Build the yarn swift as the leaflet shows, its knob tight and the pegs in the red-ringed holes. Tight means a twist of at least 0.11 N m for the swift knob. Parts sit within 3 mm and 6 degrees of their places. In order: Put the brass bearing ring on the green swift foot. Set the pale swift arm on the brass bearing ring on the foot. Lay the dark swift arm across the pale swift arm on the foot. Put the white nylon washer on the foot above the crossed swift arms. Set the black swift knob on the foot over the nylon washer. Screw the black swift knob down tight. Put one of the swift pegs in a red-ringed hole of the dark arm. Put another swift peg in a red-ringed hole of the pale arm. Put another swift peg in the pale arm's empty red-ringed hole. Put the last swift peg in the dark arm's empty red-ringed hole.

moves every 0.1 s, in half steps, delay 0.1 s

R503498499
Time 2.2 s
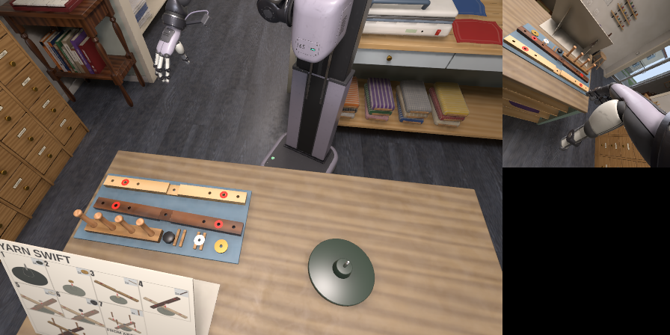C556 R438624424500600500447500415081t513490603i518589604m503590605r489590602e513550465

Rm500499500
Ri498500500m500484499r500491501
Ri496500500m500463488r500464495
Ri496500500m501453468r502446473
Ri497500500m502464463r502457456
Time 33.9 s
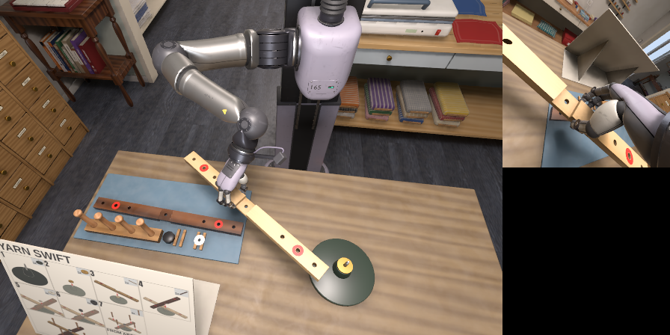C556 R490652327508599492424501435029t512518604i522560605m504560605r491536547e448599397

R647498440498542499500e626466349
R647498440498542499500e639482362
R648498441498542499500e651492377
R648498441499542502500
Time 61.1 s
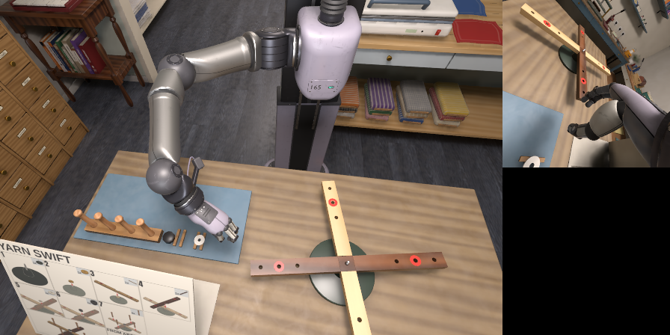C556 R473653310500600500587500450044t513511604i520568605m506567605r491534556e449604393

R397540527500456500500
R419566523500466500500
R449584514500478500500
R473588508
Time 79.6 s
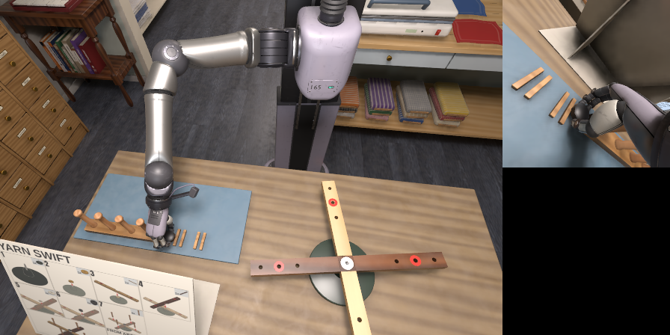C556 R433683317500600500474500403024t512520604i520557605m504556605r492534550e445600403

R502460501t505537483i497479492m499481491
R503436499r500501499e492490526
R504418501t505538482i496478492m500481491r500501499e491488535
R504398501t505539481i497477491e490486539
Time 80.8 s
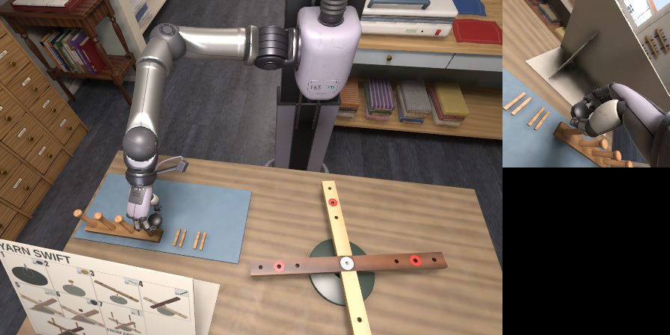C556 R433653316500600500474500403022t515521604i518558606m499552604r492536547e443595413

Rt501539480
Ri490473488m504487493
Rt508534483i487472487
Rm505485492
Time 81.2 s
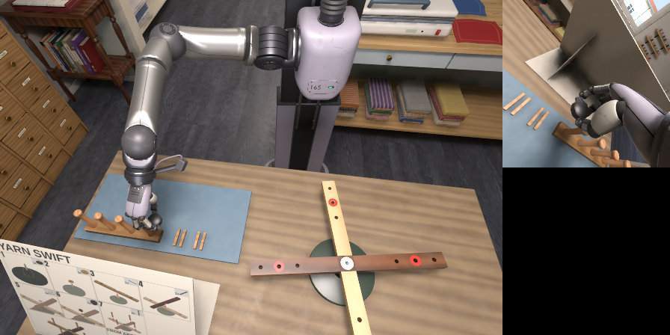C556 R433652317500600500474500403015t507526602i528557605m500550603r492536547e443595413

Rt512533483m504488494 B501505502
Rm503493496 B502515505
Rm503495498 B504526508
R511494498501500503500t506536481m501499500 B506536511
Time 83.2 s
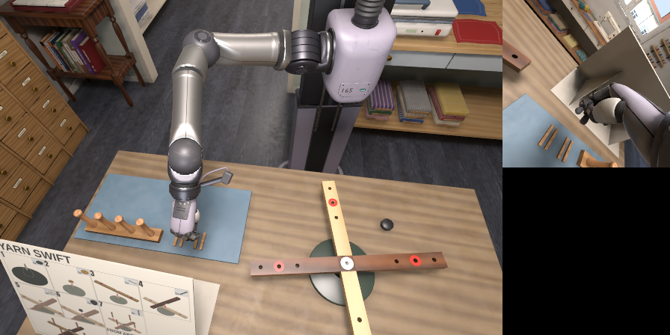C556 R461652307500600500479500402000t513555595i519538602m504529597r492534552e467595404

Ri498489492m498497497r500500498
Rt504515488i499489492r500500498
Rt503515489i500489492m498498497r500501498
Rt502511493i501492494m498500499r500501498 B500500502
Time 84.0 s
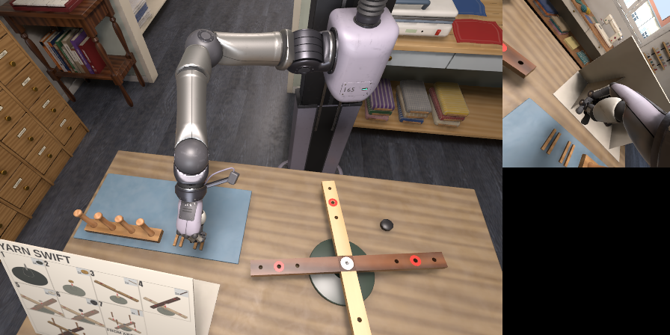C556 R465652305500600500481500402000t515555597i520538599m504531596r492535547e467595402

Rm497508503r500501500 B486495557
Ri502505502m498504502r500500502 B483494566
Rr500499503 B482494573
Ri499500501r500499503 B481493578
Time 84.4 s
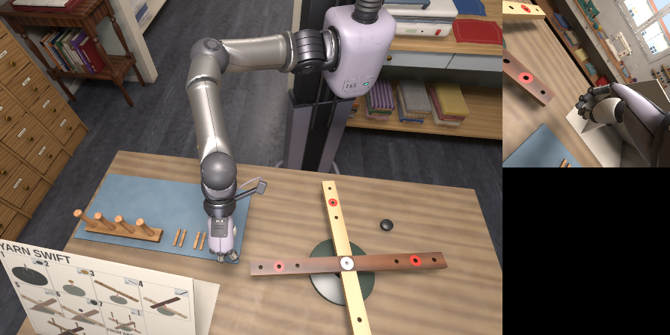C556 R485652296500600500497500400000t512541603i524545601m502541600r492536546e473595392

Rt498493502i499504502m499507502r500498507 B481492581
Ri498504502m500506501r500498507 B480492581
Rt499497501m501505502 B481493579
Ri498501501m502504501 B482493575
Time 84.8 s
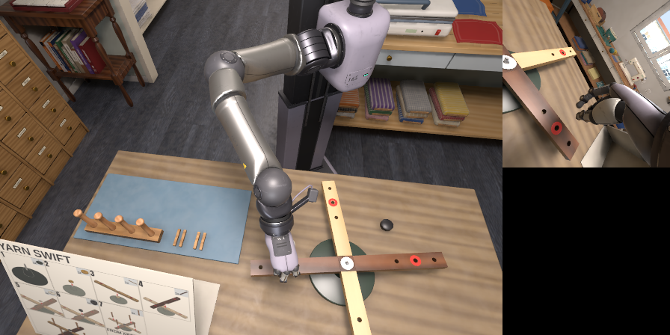C556 R516652288499600500519500402001t510534606i523549603m501546602r492534553e483595378

Rt501502500 B483494569
Ri499500501m501501501 B485495561
Rt501502500i499499501m501501501 B488496552
Ri499503501m501500501 B490496541
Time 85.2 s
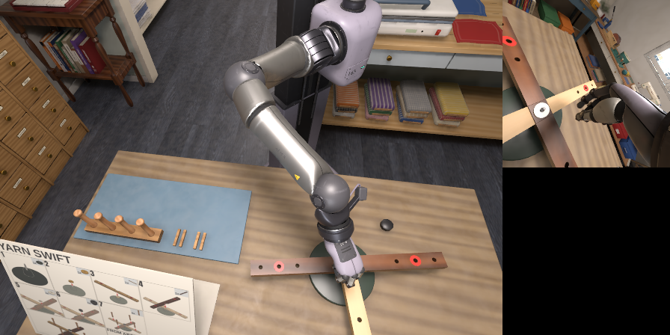C556 R545652287499600500539500408003t510535606i521550604m503550603r492534555e494595369

Rt501501500m501499501 B493497528
B496499514
Rm501497501
Rt501501499m501497501
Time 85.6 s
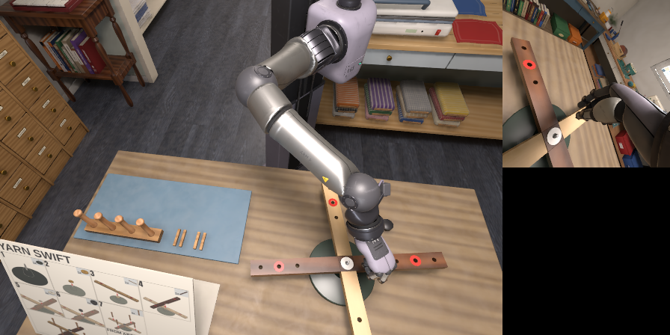C556 R557652288500600500547500412003t511536606i520553605m504549605r492534555e500595365

Rm501496500
Rm500495500
Rt501509496i499496499m500496498
Rt503525488i498488496m499490494r500500498
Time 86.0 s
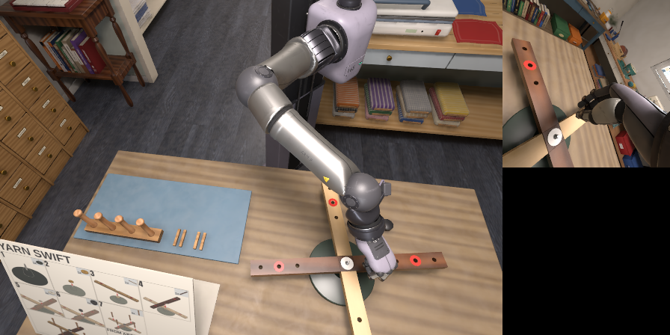C556 R557652288500600500547500411000t512537605i520553605m505545606r492534555e499595365

Rt506536475i497482492m498484488
Rt503526484i498489495m499487492r500500497
Rt501515492i499493498m499493496
Rt500504497i500497499m500498499r500500498
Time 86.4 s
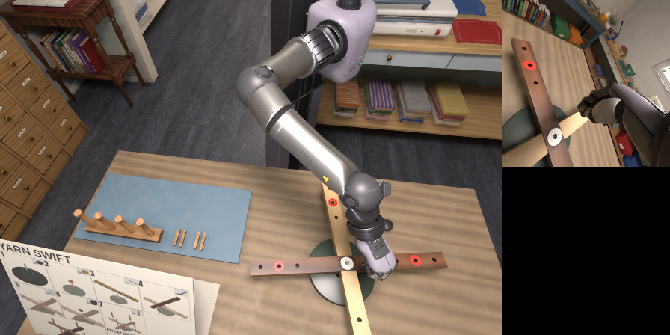C556 R557652288500600500547500411000t514547601i519550604m505542603r492534553e499595365

Rt499494502i501501501m501507504r500500498
Rt499492502i501501500m500508504r500500498
Ri500501500m500507504r500500498
Rr500501499
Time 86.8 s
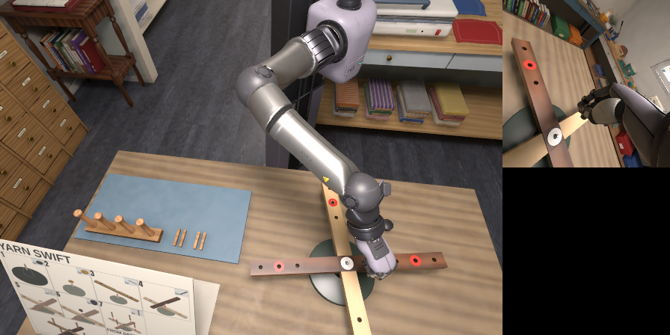C556 R557652288500600500547500411000t514545601i520552605m504539602r492534551e499595365

R506498509500494500500t498492502i500502500m500506502r500501500
R515498520500486500500t497480504i500509501m501516503r500500503
R530498535500474500500t497469503i500516501m501523502r500499505
R542498548500464500500t499471501i500516500m501523500r500500505
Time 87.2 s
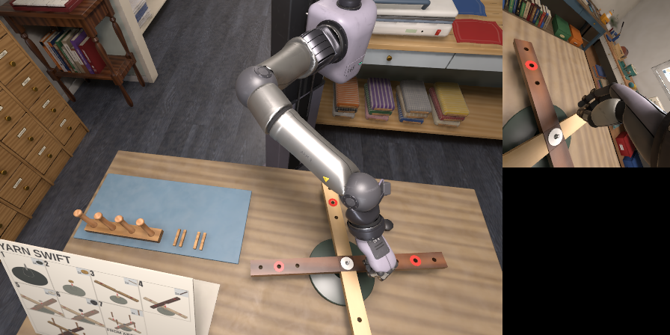C556 R558652289500600500550500413011t512532604i520558606m505552605r492534551e499595366

R552498559500456500500r500500503
R556498564500452500500
R558498568500448500500i500501500m500502500
R559498569500448500500t501499500
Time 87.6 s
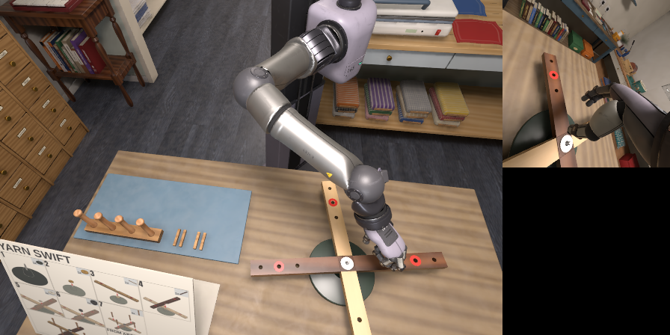C556 R565652296499600500565500424049t512509604i520571605m505570605r492534555e498596366

R559498569500448500500
R559498569501448498500
R559498569501448498500
R559498569501446498500
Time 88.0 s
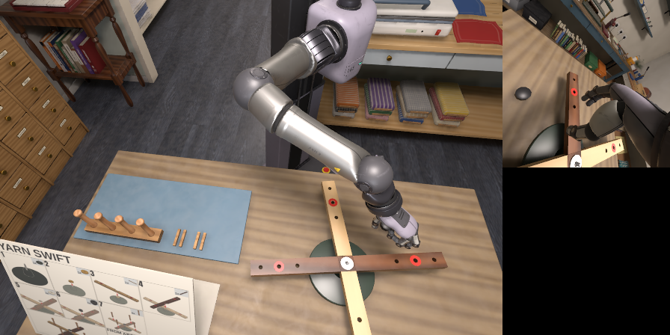C556 R574652306499600499583500445051t513508604i520571606m505571605r492534555e498596366

R558504568500446500500
R558514568500448500500
R552540562500454500500
R543568551501462498500
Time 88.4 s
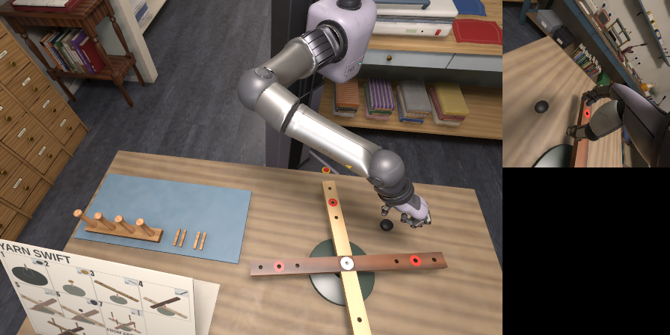C556 R582652316500600500595500470051t513508604i520571606m505571605r492534555e501596364

R530588535501474498500
R517596521
R509586511500492500500e518528483
R503568507e513524487
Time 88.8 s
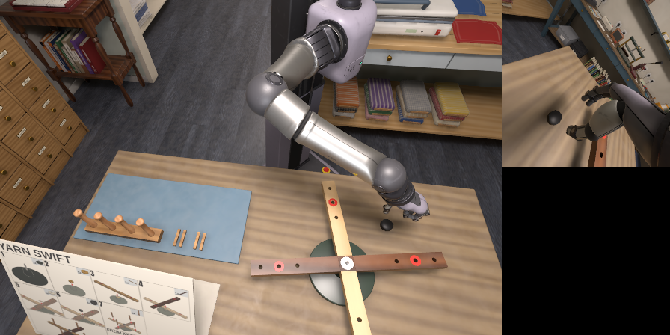C556 R588664323500600500599500486051t513508604i520571606m505571605r492534555e505597361

R501544503
R501524503
R501510503
hold
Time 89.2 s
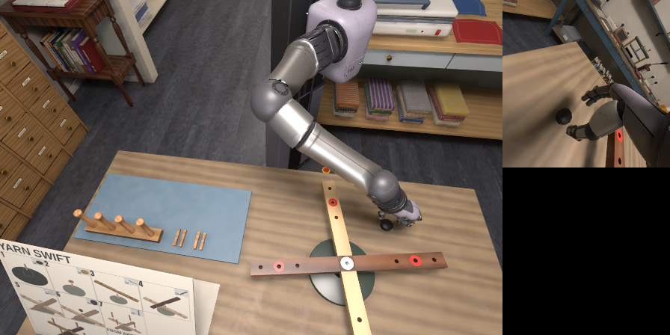C556 R588673323500600500599500488051t513508604i520571606m505571605r492534555e507600360

hold
hold
R501504503500508500500
R502510504500516500500
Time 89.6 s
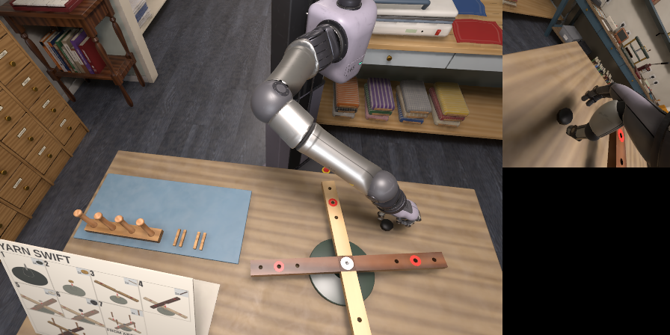C556 R588673323500600500599500487051t513508604i520571606m505571605r492534555e507600360

R501518506500526500500
R501526506500530500500
R501540506500524500500
R501552506500516500500
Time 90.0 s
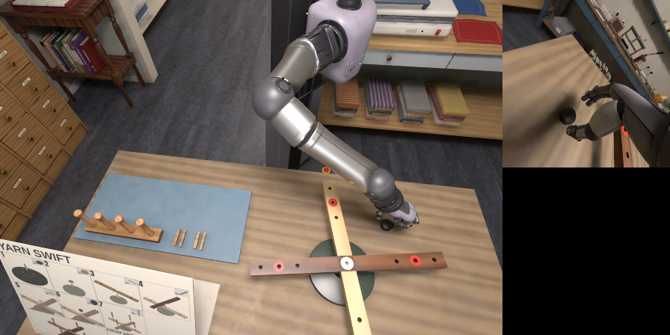C556 R588676324500600500597500476051t513508604i520571606m505571605r492534555e508598360

R501554506
R501546503
R501528503
R501514503
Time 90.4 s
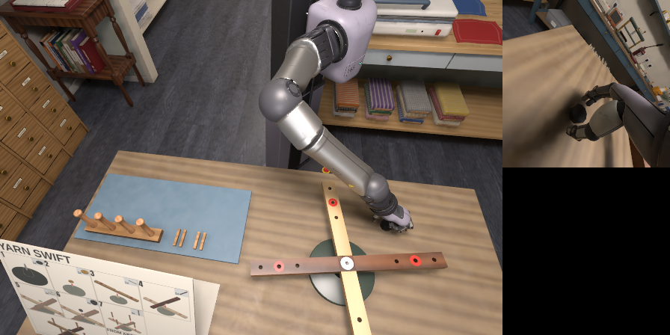C556 R588684324500600500596500471051t513508604i520571606m505571605r492534555e511598358

hold
Rt500505500i500496500m500496500
Rt500506500m500495500
Ri500496500m500495500
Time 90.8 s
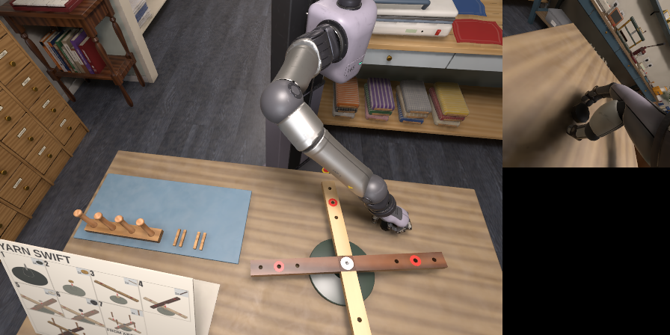C556 R588685324500600500596500471047t513510604i520569606m505569605r492534555e512599358

Rt500505500i500495500m500495500
Ri500494500m500495500
Rt500504500i500494500m500495500
Rt500503500i500494499m500495500
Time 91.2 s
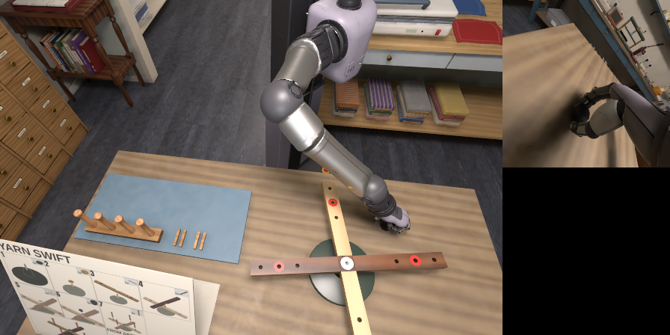C556 R588685324500600500596500471035t513515604i520563606m505562605r492534555e512599358

Rt500504500i500494500m500495500
Ri500494500m500495500
Rt500499500m500501500
Rt500506499i499498499m500497499
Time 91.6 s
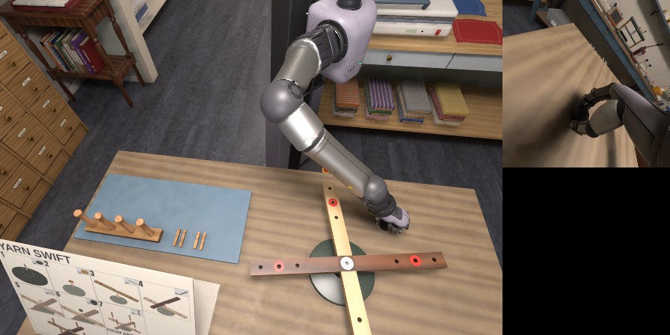C556 R588685324500600500596500471029t513516605i521557606m505558606r492534555e512599358

Rt501514497i499496498m500494498r500500498
Rt501518496i499495498m500493497
Rt501513498m500494498r500500497
Rt501513498i499493499m500493498
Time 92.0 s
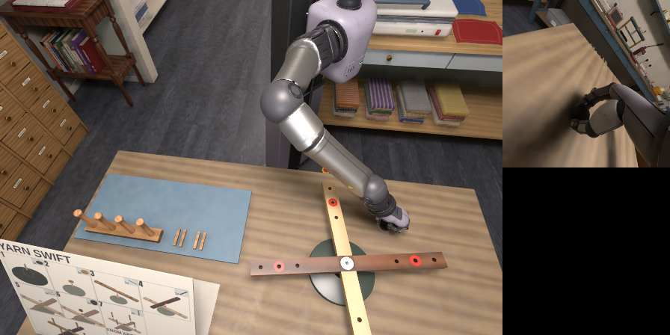C556 R588685324500600500596500471026t513519604i520557605m505558605r492534554e512599358

Rr500500498
Rt501513497m499492498r500500498
Rt501514497i499493498r500500498
Rr500500498
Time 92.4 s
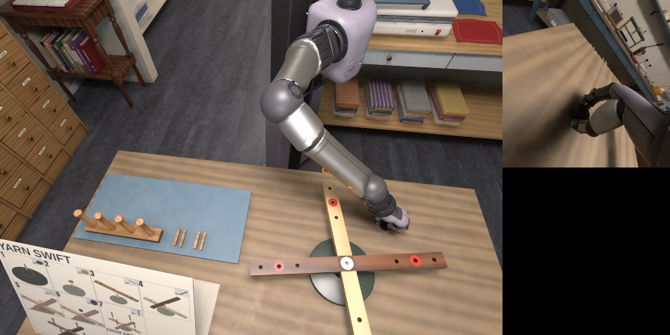C556 R588685324500600500596500471026t513519605i520556605m505558605r492534551e512599358

R502494501t501515496m500492497r500500498
R502474501r500501498
R502448501t501516496
R502412501i499493498r500501499
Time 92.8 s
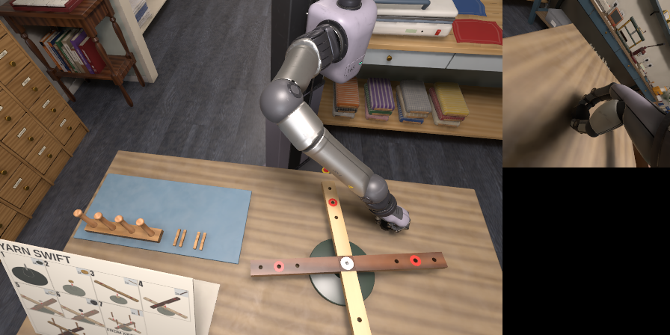C556 R588684324500600500596500471026t513519604i520556605m505558605r492534549e512598358

R499386502r500501499e458476527
R497366501e451482530
R487360494500496500500t501518495i498492498m500491497e451488530
R465376474500486500500r500501499e452506525
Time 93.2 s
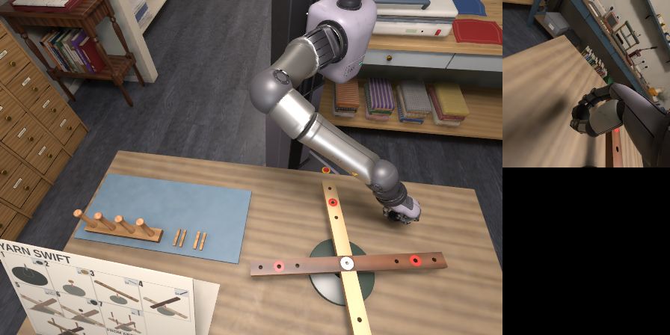C556 R588665323500600500596500471025t513519604i520556605m505558605r492535547e505594362

R438404453500476500500
R413440432500464500500
R397470421500458500500
R390490413500456500500
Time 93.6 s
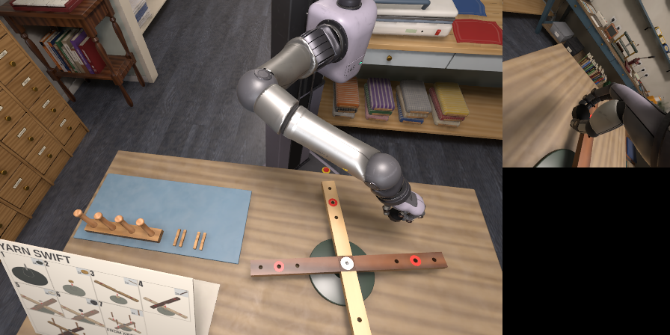C556 R579653316500600500598500483025t513519604i520557605m505558605r492536547e500596365

R386498411500454500500
R388500412500454500500
R393504416500456500500
R410514430498462499500
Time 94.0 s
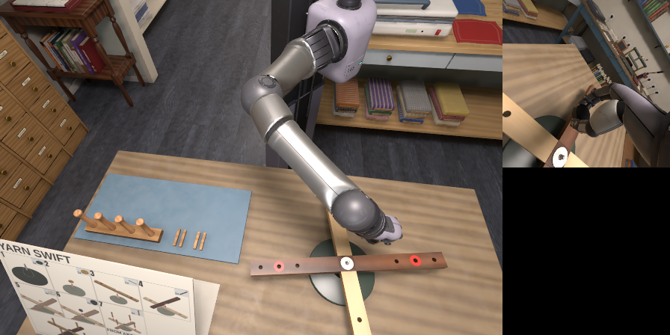C556 R561653303500600501600500506025t513519604i520557605m505558605r492536547e502599363

R429524445498470499500t500517495
R456532465
R478532483
R492524494
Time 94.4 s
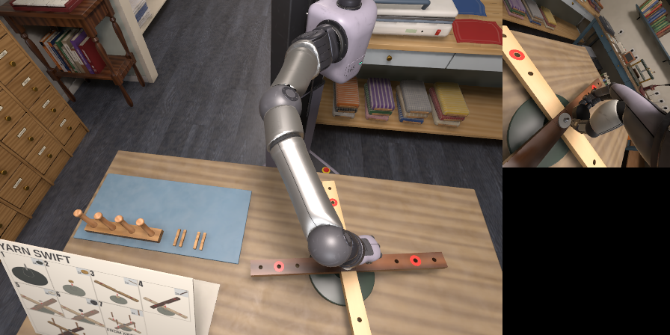C556 R551657294501600501598499521025t513519604i520556605m505558605r492536547e512601357

hold
hold
R501500503499500502500
hold
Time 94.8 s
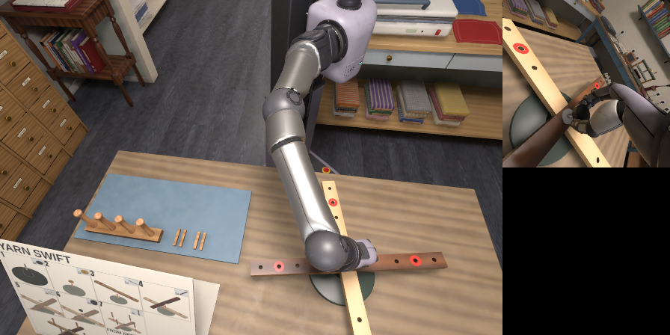C556 R550659293500600501598500522025t513519604i520556605m505558605r492536547e513603356

hold
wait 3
R504506505
R504514508
R504520508
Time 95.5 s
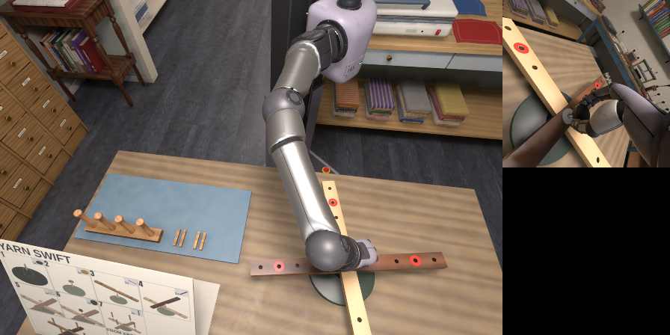C556 R550659294500600500598500522025t513519604i520556605m505558605r492536547e513603357

R504520505
R502518504
R502514504
R501508503
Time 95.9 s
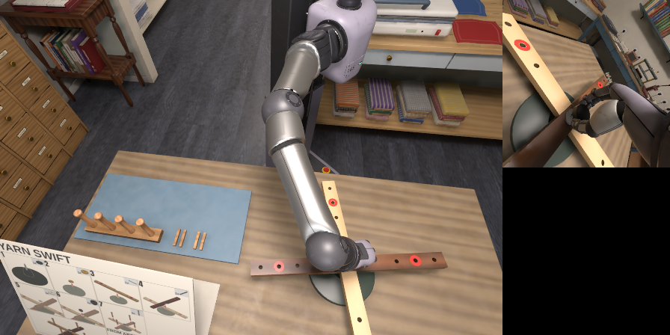C556 R550663294500600500598500522025t513520604i520556605m505558605r492536547e513604356

hold
hold
hold
R502500501
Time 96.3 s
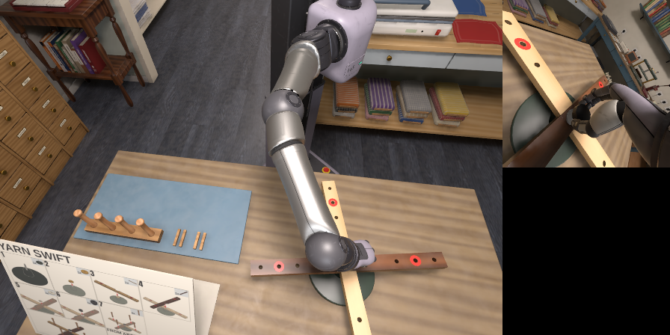C556 R551663294500600500598500522025t512519604i519556605m505558605r492536547e513604356

R503498502500500500500
hold
R506498502
R503498502
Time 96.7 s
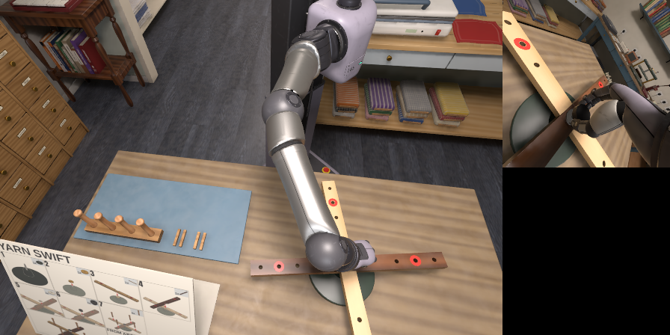C556 R551663294500600500598500522025t512519604i519556605m505558605r492536547e513604356

R502498504
R499498504
R498500503
hold
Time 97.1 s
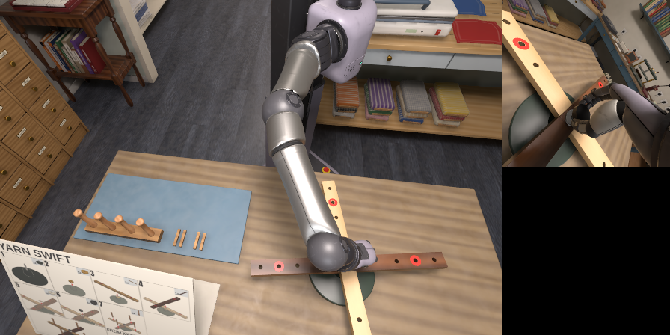C556 R551663294500600500598500522025t512519604i519556605m505558605r492536547e513604357

R497500501
R500500500
hold
R503500502
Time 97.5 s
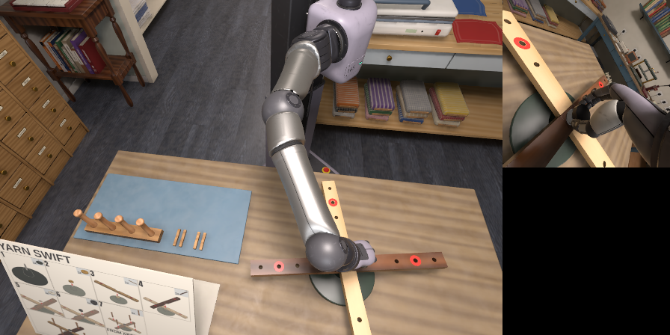C556 R551663294500600500598500522025t512519604i519556605m505558605r492536547e513604356

hold
R502502504
hold
R501502503
hold
